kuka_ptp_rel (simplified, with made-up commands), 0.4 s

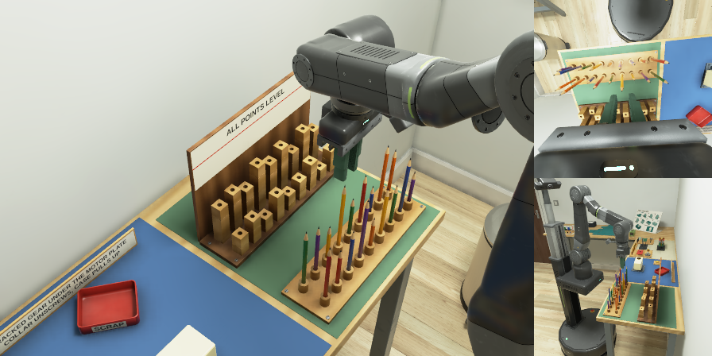R joints 3 18 91 0 71 -16, 466 -87 215, 0 0 -100, -23 97 0, 20. Torso joints 456. Base. Camera -34 456 890, 57 -44 -69, -61 -79 -1

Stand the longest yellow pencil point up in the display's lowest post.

PTP_REL {A1 0.65, A2 0.80, A3 0.83, A4 0.21, A5 -1.58, A6 -0.91}
